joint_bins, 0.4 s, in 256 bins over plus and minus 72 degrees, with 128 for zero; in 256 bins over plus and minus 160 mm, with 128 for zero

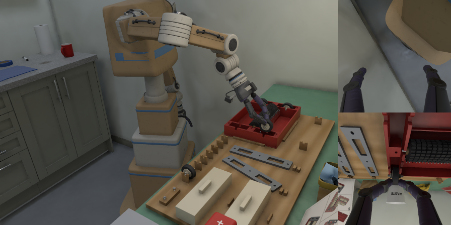R joints 99 47 -118 102 -59 -36 75, 514 -398 929, 56 -25 -79, 41 91 0, 9, tips 0 -12 146, 0 14 146. L joints -17 12 -16 39 -4 -14 61, 47 333 463, 9 0 -100, -76 -65 -7, 126, tips 0 75 146, 0 -74 147. Torso joints 529. Base. Camera 438 -1322 1409, -25 87 -43, 97 23 -9

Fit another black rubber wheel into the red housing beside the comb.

127 128 128 128 129 128 127 0 128 128 128 128 128 128 128 128 128 128 128 128 128 255 128 128 128 128 128 128 128 128 128 128
